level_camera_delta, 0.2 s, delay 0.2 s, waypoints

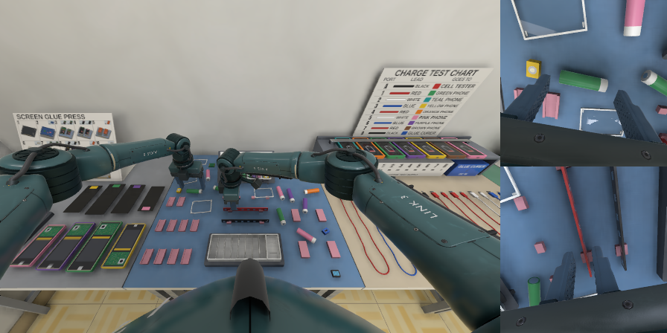R -60 519 377, -1 100 1, 0 1 -100, 22. L -239 517 467, 0 100 1, 100 0 -7, 80. Base. Head 0 41. Camera 562, 0 66 75, 100 0 0

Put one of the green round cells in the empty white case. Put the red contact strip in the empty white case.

R498518499500499500500 L500519500 B500500500 E500500
